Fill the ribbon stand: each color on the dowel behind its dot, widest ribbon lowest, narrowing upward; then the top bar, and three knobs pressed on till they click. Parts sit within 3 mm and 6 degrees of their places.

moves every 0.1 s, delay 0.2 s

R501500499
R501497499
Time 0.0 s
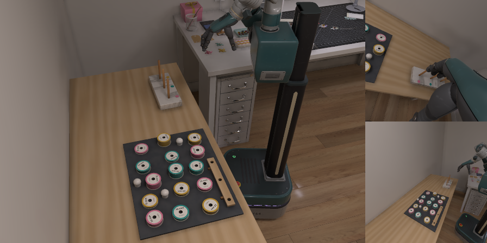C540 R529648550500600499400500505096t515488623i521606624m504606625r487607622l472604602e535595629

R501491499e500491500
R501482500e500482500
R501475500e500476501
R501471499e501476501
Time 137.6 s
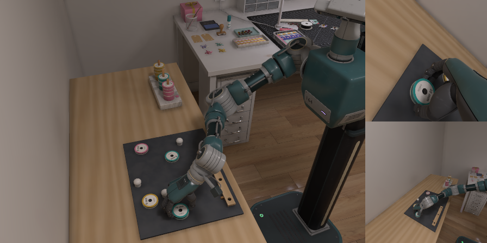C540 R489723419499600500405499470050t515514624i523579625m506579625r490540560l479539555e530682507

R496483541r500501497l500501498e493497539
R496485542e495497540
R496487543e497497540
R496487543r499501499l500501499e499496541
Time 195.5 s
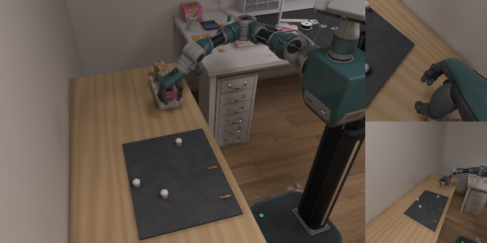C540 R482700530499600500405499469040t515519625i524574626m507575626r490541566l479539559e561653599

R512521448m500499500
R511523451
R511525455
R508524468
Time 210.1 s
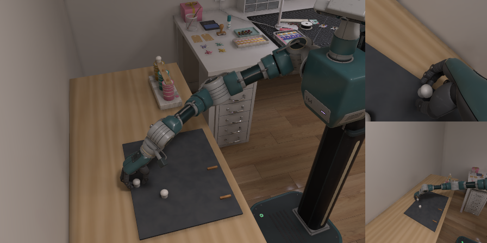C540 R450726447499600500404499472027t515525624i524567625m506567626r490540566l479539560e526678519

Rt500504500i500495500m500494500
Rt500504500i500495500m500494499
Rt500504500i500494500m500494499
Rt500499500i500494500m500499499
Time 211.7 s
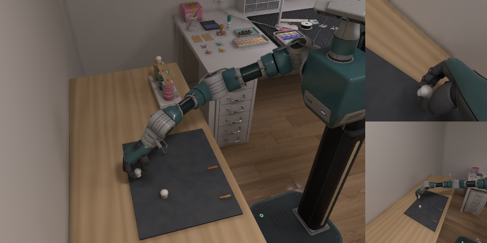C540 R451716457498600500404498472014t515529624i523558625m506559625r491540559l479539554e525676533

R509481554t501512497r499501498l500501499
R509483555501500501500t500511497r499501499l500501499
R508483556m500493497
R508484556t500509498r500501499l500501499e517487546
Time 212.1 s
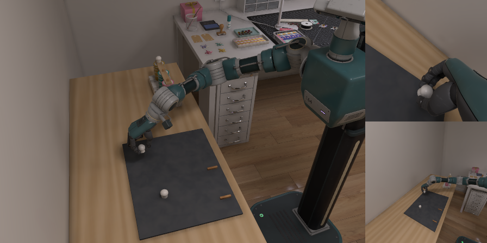C540 R454708479498600500404498472014t516530624i524558625m506559626r490541557l479541552e529674554

R508484556500500500500t500507498i499497499m500494497r500502499
R508486556m500494498
R508487556501500501500r500501500
R508487556t500508498m500495498
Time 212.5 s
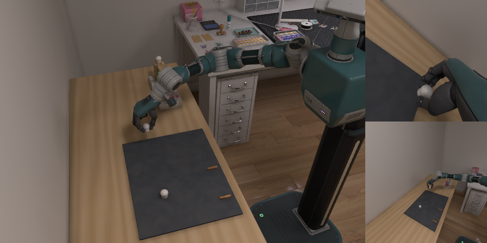C540 R457701502496600500404497472014t515529624i524558625m506559625r490543556l478542551e537669572

R509487556
R509488556
R508488557500500501500
R508489557
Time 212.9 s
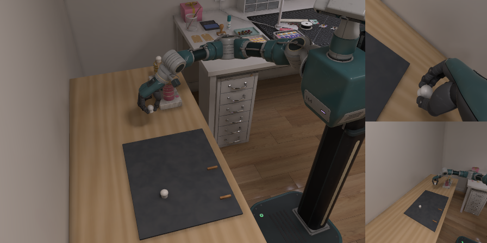C540 R460697525495600501404496472014t515529624i524558625m506559626r490543556l478542551e548662587

R508489557
R509490556501500500500
R509491556
R509492557
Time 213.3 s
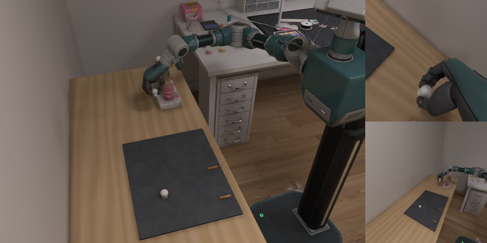C540 R463692548494600501404495472014t515529624i524558625m506559626r490543556l478542551e560652598

R509492557500500501500
R509493557
R509495557
R508498554
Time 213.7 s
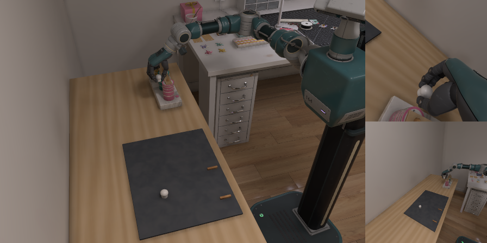C540 R466689571493600502404494472014t515529624i524558625m506559626r490543556l478542551e571642604

R507501549e511493504
R505506535
R504508519
R503507506
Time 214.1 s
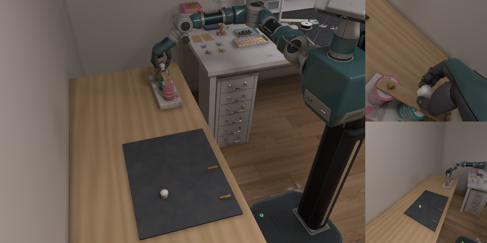C540 R468689592493600502404494473014t515529624i524558625m506559626r490543556l478542551e576637606

R502503501
hold
hold
hold
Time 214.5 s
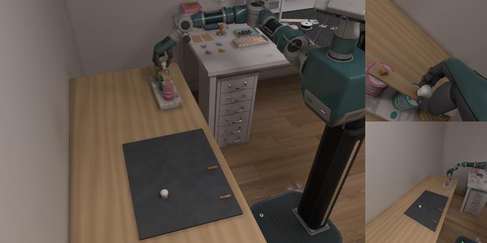C540 R469691596493600502404494473014t515529624i524558625m506559626r490543556l478542551e576637606

hold
hold
R502498498
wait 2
R501499499
hold
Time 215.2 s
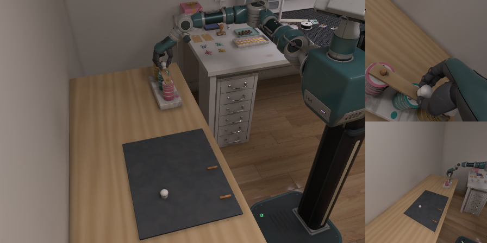C540 R469691595493600502404494473014t515529624i524558625m506559625r490543556l478542551e576637606

hold
R500500499i499498500m500494498
R499501498
R498503498
R500504499
R501505500
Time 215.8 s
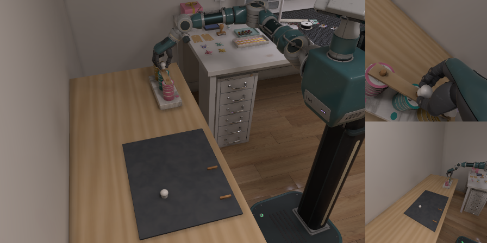C540 R468692595493600502404494473014t515529624i523559626m507559626r490543556l478542551e575638606

R502505500
R501505499
R501504499
R501502499
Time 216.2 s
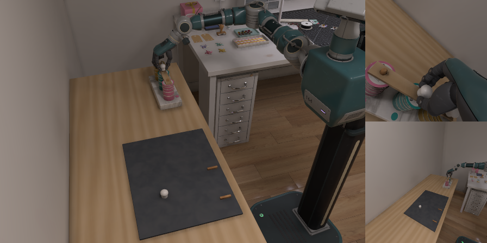C540 R468694595493600502404494473014t515529624i523559626m507559626r490543556l478542551e575638606

hold
hold
Rt500506499m499496498
Rt500502500i500499500m500498500
Rt500499500i500501500m500501500
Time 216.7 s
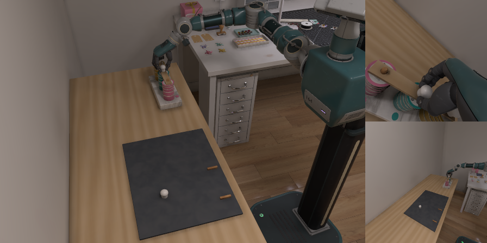C540 R468695595493600502404494473015t515529624i523558625m507559626r490543556l478542551e575638606

R502500499t500499500i500502500
Rt500498500i500503500m500502500
Rt500498500i500503500m500503500
Rt500495500i500507500m500507500r500499501l500499501
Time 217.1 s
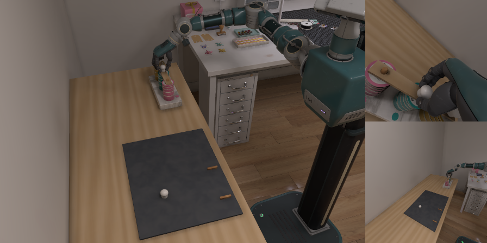C540 R468695595493600502404494473018t515527625i523560626m507561626r490543556l478542551e575638606

Rt500491500i500512500m500512499r500500503
Rt500494500r500498506l501498505
Rt500498500r500499504l500499503
Rr500497504l501499505
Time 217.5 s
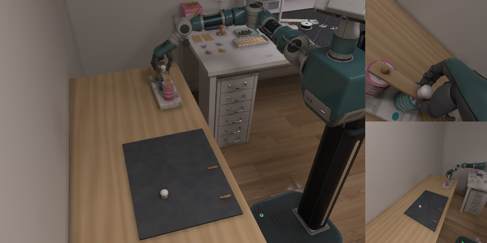C540 R468695595493600502404494473036t515520625i523571626m507571625r490542559l478540553e575638606

Rr500498503l500499504
R501497499r500499504l501499504
R501488499r500500502l500500502
R501478498r500500502
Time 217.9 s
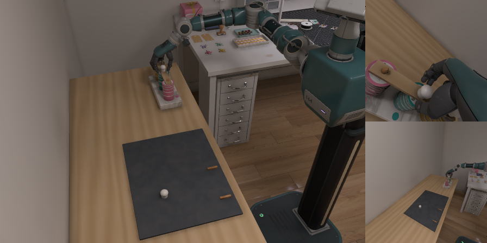C540 R468695595493600502404494473038t515520625i523573626m507573625r490539564l479539558e575638606

R501474495r500501501
R501476488
R502484471
R503491454
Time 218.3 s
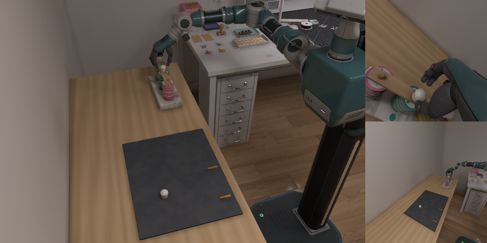C540 R468686592493600502404494473038t515520625i523573626m507573625r490540566l478539559e576638606

R504497442
R504500439
R504503438
R504504438
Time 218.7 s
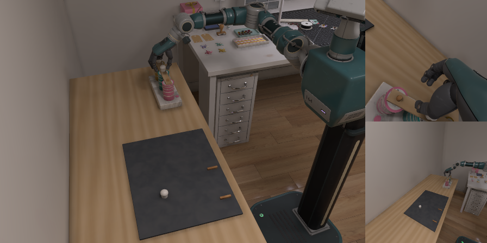C540 R469685573493600502404494472038t515520625i523573626m507573625r490541566l478539559e573640605

R504506438
R504506438
R504507438500500499500
R504508438
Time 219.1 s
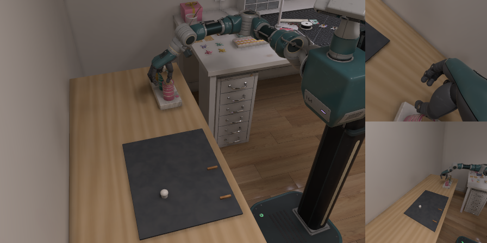C540 R470688548494600502404494472038t515520625i523573626m507573625r490541566l478539559e564649601

R504509438499499499500
R504509438
R504510439e468524467
R504510439500500499500e469521465
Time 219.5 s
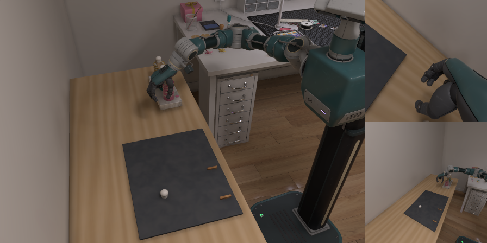C540 R471691524495600501404496472038t515520625i523573626m507573625r490541566l478539559e551660591

R504510439e470519462
R504511439
R504512439
R504512439499500499500
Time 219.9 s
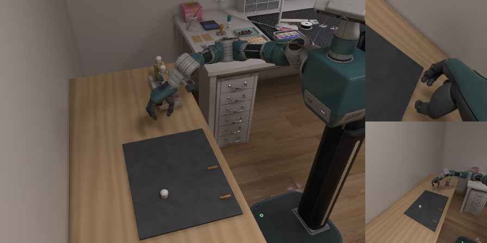C540 R472697496496600501404497472038t515520625i523573626m507573625r490541566l478539559e538668575

R505512439
R505513440
R504514440
R504515440e488508450
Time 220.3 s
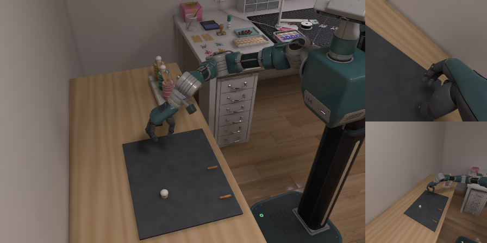C540 R473701475498600500404498471038t515520625i523573626m507573625r490541566l478539559e530675555

R504516440499500500500
R504516441
R504519443500499499500
R504520447
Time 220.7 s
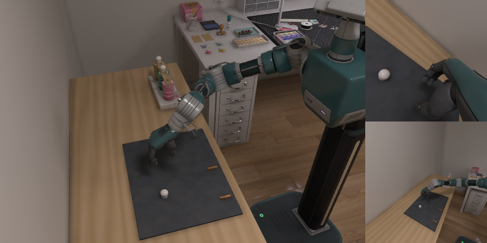C540 R474708451498600500404498471038t515520625i523573626m507573625r490541566l478539559e526678535

R503520461
R503517478
R502511492
hold
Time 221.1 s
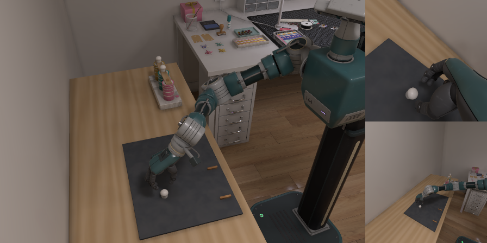C540 R475716435499600501404499471038t515520625i523573626m507573625r490541566l478539559e527681519

hold
hold
R501499500
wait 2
R501499501
hold
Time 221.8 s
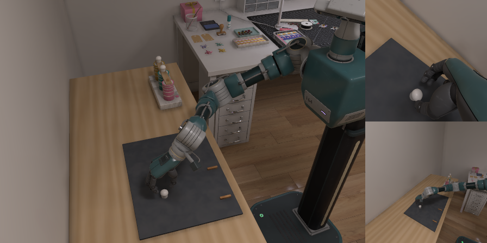C540 R475717434499600500404499471038t515520625i523573626m507573625r490541566l478539559e528682519

hold
hold
R501505499499501500500
R502510499
R502517499
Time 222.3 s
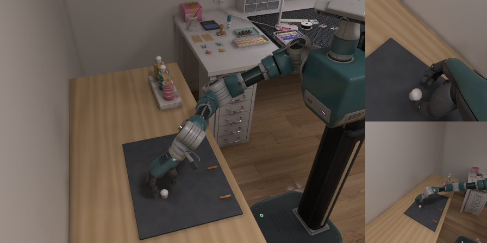C540 R475717435499600500404499471038t515520625i523573626m507573625r490541566l478539559e528682519

R502519499e502505499
R502518499
R501513499
R501507500
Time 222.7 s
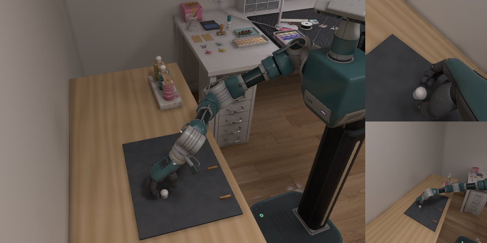C540 R475724434499600499404499471038t515520625i523573626m507573625r490541566l478539559e529684520

hold
hold
R501499499t500503500i500497500m500497500
Rt500505500i500494500m500495500
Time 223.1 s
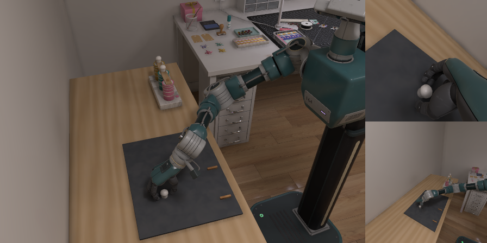C540 R475727435499600499404499471037t515521625i523573626m507573625r490541566l478539559e529685520

Rt500505500
Rt500505500i500494500m500495500
Rt500505500i500494500m500495500
Rt500505500i500494500m500495500
Rt500505500i500494500m500495500
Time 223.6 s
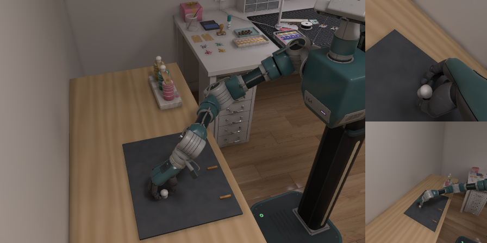C540 R475726434499600499404499471025t515526625i523566626m507567625r490541566l478539559e529685520

Rt500505500i500494500m500495500
Rt499500500i500494500m500498500
Rt500503499i500498499
Rt500508497i499497498m499497498r500500499
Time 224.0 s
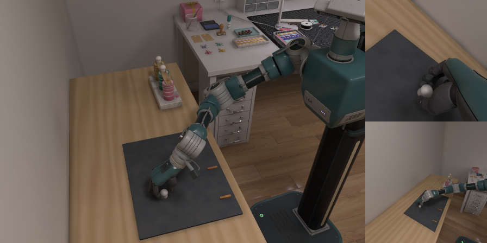C540 R475726434499600499404499471016t515530625i524560626m507563626r490541566l478539559e529685520

Rt501511497r500500497l501500497
R501498500
R501490502t501508498i500496499m500496499r500500497
R501480507r500500497l501500498
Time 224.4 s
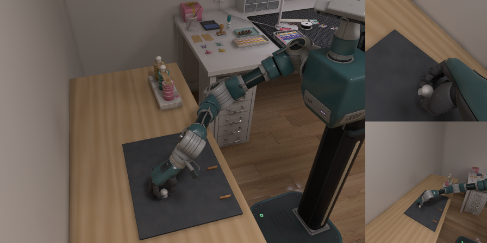C540 R475726434499600499404499471014t515532624i523559625m506563625r490541564l479539558e529685520

R501472521t500507498m500495498l500500498
R501469536i499496499r500500497l500500498
R501469548t500508498r500500497l500500498
R501472552501500501500t500509497m500495498l500501498e499488547
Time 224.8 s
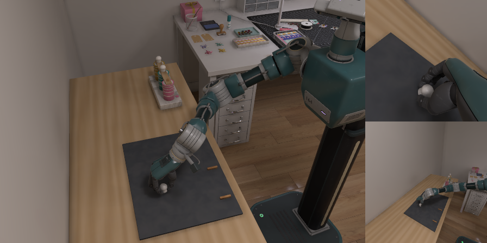C540 R475718440499600499404498471014t516532624i524559625m506563625r490540561l479539555e528682527

R501476554t501511497i499495498r500501498l500501498e502487549
R501478554m500494498r499501498e505486549
R501479555l500501499
R501480555t500507498i499497499m500496498r499501499l500501499
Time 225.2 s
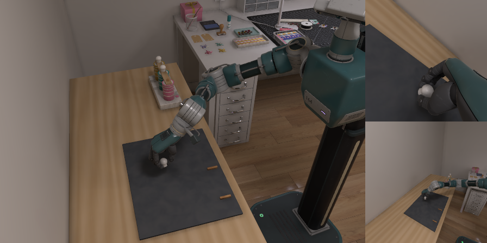C540 R475708461497600500404497471013t515532624i524558625m506562625r491541558l479540552e528678547

R501482556501501501500
R501482556r500502499
R501483556501500501500m500496499
R501484557
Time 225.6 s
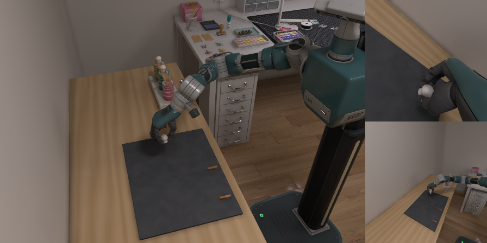C540 R475699486496600500404496472014t515532624i524558625m506562625r490542557l478541551e534673566

R501485557501500501500
R501486557
R501487557e532474540
R501488557e534470538
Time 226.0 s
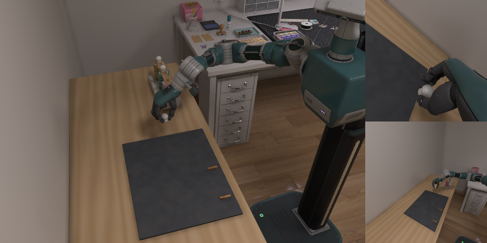C540 R475694506495600501404496472014t515532624i524558625m506563625r490543556l478541551e545665584

R501488558501500501500
R501490558
R501491558
R501492558
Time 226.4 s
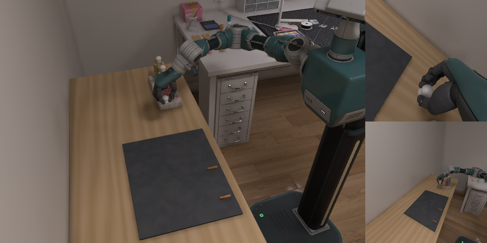C540 R475689530494600502404495472014t515532624i524558625m506563625r490543556l478541551e559653597

R501495558
R501498558
R501503556501500501500
R501506552
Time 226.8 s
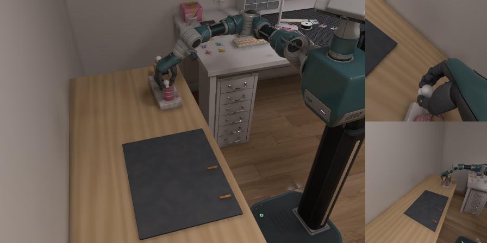C540 R475687553494600502404495472014t515532624i524558625m506563625r490543556l478541551e572641605

R502512538
R501513523
R501510509
hold
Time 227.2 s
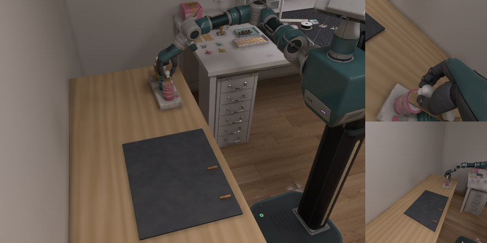C540 R475690573493600503404494472014t515532624i524558625m506563625r490543556l478541551e578634607

hold
hold
hold
hold
R502499498
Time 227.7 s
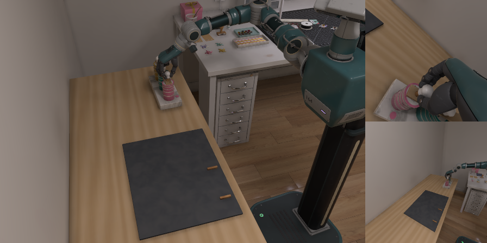C540 R475692574493600503404494472014t515532624i524558625m506563625r490543556l478541551e578634607

hold
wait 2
R501500498
R501500498500500501500
R502500498501500502500t501507499m500495498
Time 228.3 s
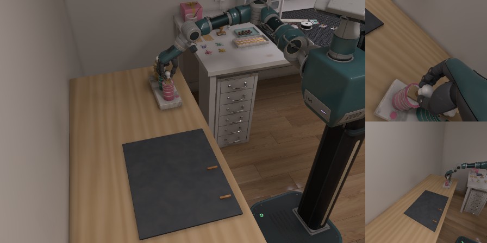C540 R475692574493600503404494472014t515532624i524558625m506563625r490543556l478541551e578634607

R502500498
R502500498501500502500
R501500499501500502500
R502501499
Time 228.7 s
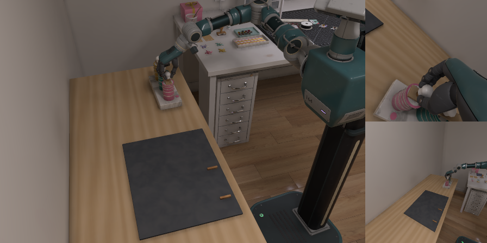C540 R475692573490599504404492472014t515531625i524558625m506562625r490543556l478541551e579634607

R502501498501500501500
R502502498501500501500
R501503499
R501504499
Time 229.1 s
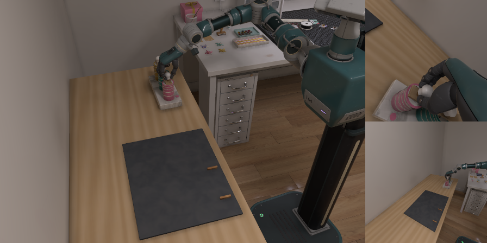C540 R475693573489599505404491472014t516531625i524558625m506562625r490543556l478541551e579633607

R501505499
R501504499
R501504499
R501502499
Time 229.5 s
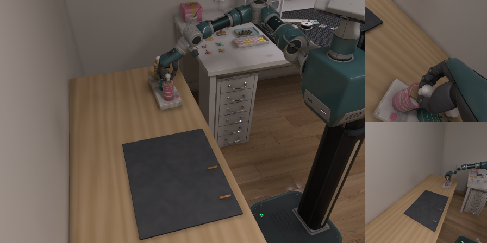C540 R475695573489599505404491472014t516531625i524558625m506562625r490543556l478541551e579634607

hold
hold
Rt501506499i499498500m500497499
Rt500502500i500499500m500499500
Rt500499500i500501500m500501500
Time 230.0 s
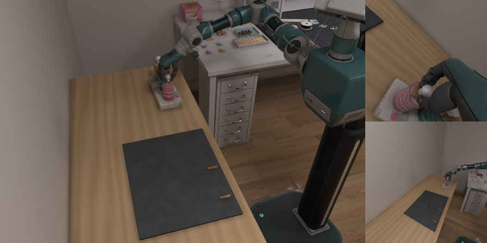C540 R475695573489599505404491472014t516531625i523558625m506562625r490543556l478541551e578634607

Rt500499500m500501500
Rt500498500i500502500m500502500
Rt500498500i500503500m500503500
Rt500495500i500508500m500506500r500499501l500499501
Rt500491500i500512500m500509500r500500503l500499504
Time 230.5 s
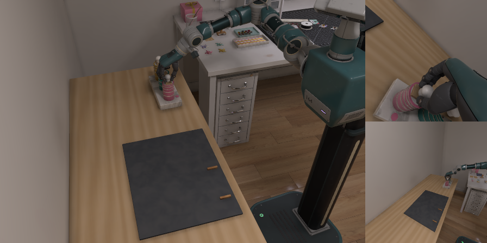C540 R475695573489599505404491472019t515529625i524561625m506565625r490543556l478541551e578634607

Rt500493499m500507500r500499504l500499503
Ri500506500r500499503l501499506
Rr500497504
Rr500498504l501499504
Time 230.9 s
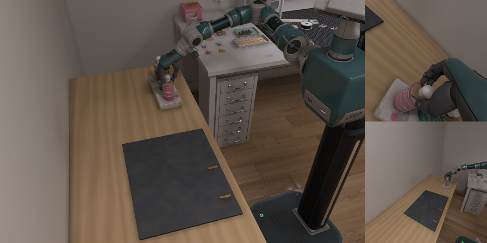C540 R475695573489599505404491472036t515521625i524572625m507573625r490542560l478540554e578634607

R502498499r500498503l500500502
R501493499499500498500r500500502
R501486500498500495500r500500502
R500481500497500493500
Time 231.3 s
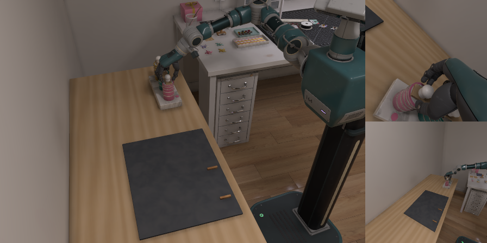C540 R475695573489599505404491472037t515521624i524573625m507573625r490539564l479539559e578634607

R500480500496500493500r500501501
R500482501497500495500r500501501
R500485504
R501491503
